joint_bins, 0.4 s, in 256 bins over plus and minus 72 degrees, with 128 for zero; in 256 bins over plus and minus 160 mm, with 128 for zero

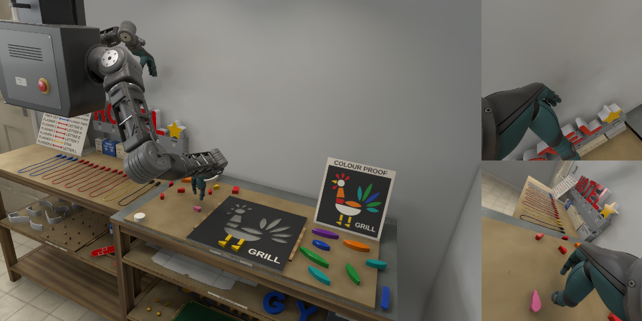R joints -37 35 17 106 77 -63 -76, 286 -390 67, 0 1 -100, 52 85 1, 23, tips 15 21 124, 15 74 125, 7 43 74, -10 40 66. L joints 82 31 -67 110 53 -98 68, 540 61 481, 0 0 -100, -100 0 0, 96, tips 15 12 123, 21 -106 124, 4 -106 125, -13 -107 122. Torso joints 596. Base. Camera -759 -1003 737, 85 35 -38, 41 -91 7

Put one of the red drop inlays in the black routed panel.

144 115 107 136 90 135 168 61 128 128 128 128 128 128 128 128 128 128 128 128 128 128 128 128 128 128 128 255 128 128 128 128 128 128 128 128 128 128 128 128 128 128 128 128
